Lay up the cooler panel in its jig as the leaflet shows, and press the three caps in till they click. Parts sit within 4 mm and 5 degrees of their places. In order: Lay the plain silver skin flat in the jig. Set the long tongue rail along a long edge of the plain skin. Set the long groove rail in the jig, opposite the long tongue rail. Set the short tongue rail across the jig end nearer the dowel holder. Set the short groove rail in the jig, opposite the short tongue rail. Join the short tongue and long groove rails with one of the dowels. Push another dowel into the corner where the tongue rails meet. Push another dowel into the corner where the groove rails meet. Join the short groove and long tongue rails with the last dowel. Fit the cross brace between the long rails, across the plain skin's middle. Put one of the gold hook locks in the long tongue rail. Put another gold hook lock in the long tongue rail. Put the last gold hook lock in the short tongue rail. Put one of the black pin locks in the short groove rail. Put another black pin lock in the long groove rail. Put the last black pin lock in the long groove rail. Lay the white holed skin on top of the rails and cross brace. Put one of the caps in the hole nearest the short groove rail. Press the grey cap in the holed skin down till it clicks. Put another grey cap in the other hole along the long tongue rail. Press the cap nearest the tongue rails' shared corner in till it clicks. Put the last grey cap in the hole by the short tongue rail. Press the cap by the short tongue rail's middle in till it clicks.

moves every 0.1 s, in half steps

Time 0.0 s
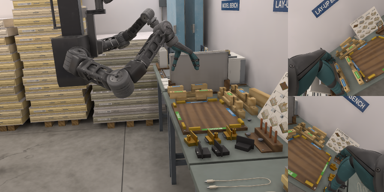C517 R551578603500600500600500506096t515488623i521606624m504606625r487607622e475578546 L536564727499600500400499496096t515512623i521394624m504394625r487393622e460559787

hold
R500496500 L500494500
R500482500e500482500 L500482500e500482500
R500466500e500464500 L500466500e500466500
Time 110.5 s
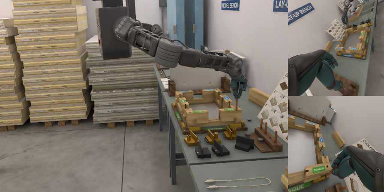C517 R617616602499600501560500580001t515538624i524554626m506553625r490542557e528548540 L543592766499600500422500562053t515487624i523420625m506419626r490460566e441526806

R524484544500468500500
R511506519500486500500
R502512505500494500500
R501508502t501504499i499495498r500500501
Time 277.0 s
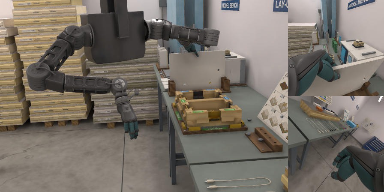C517 R484634537500600501534501406020t515529624i523565626m506564625r490540566e385568555 L599593790556583503504501400001t515463625i521446627m504446626r487448622e600550679

Lt502481492i499513494m500504497r500505500
Lt504467483i498522489m501507495r501505498
Lt506459474i497525486m501510493r502508496
Lt506460476i497523488m501509495r502509495
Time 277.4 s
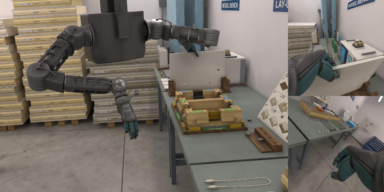C517 R484634537500600501534501406020t515529624i523565626m506564625r490540566e385568555 L600594790556583503504501400000t515460624i521450625m504449624r487449622e600550679

Li498524488m501510495r502508496
hold
L498498501
hold
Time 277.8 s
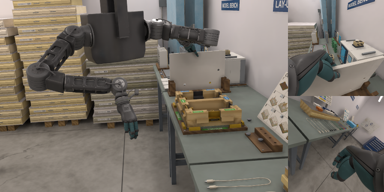C517 R484634537500600501534501406020t515529624i523565626m506564625r490540566e385568555 L600594790556583503504501400000t515460624i521450625m506449624r488449622e600550680

L498498501
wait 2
L498484501502500499500
L498468501503502501500
L499444503504504500500i498525486r500506497
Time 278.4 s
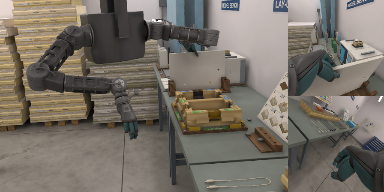C517 R483634537500600501534501406020t515529624i523565626m506564625r490540566e385568555 L599591790555583502502501400000t515460624i521449626m506449624r488449622e600550680

L497422503508506499500
L500420504508506499500e499504507
L500426504507506501500e499504512
L497424503505508502500e500502515
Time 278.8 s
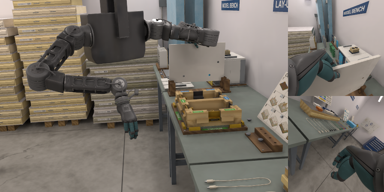C517 R483634537500600501534501406020t515529624i523565626m506564625r490540566e385568555 L599575790556583502497505400000t515460624i520449625m506450624r487451621e600550682

L499424503504508500500
L505428496504512498500
L513438485502516499500
L528458464494524501500
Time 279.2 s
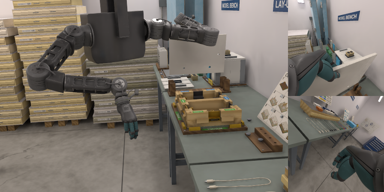C517 R483634537500600501534501406020t515529624i523565626m506564625r490540566e385568555 L601561788556583497487506401000t515460624i520449625m506450624r488452621e600549685

L543480444486530502500
L548490435483534501500
L547492433483536501500
L543492433482536504500
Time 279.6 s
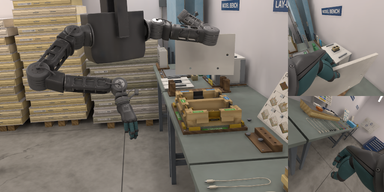C517 R483634537500600501534501406020t515529624i523565626m506564625r490540566e385568555 L611560772551582473462494408000t515460624i520449625m506450624r487451621e601548683

L540492432483534505500
L538494428483534505500e503484481
L535494426483536505500t505460476e505464472
L530494424484536507500e504446465
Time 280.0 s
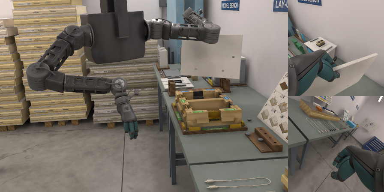C517 R483634537500600501534501406020t515529624i523565626m506564625r490540566e385568555 L618559757539580454443482420000t515460624i520449625m506450624r487451621e601544679

L526496421484534509500e501436458
Re500500500 L521500419484534509500e497434453
L518502416485534511500e492430451
L512504414487534510500e486424447
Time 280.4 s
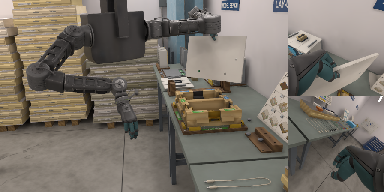C517 R483634537500600501534501406020t515529624i523565626m506564625r490540566e385568555 L622560736517576437425468442000t515460624i520450625m506450624r487450621e600530668

L507502412487532510500e480426450
L501504412488532512500e474424450
L497504414490530513500e467420455
L494504413492528512500e461420456
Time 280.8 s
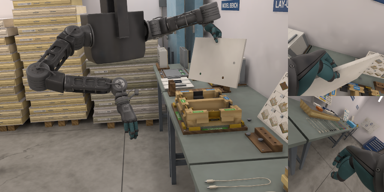C517 R483634537500600501534501406020t515529624i523565626m506564625r490540566e385568555 L621561717496571430417458463000t514460624i520450625m506449624r487450621e595513657

L490504413492528512500e454418461
L485504412492528512500e449416468
L484504413492526512500e451436467
L482504414495526513500e460470459
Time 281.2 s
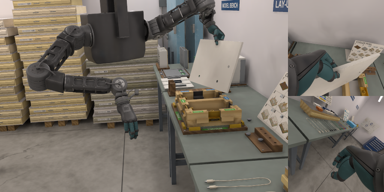C517 R483634537500600501534501406020t515529624i523565626m506564625r490540566e385568555 L616563697476566429415450482000t514460624i520450625m506449624r487450622e584497649

L478504416495526513500e466492452
L472506416497524512500e463494451
L468506418497522512500e452474460
L466506419496520511500e449472463
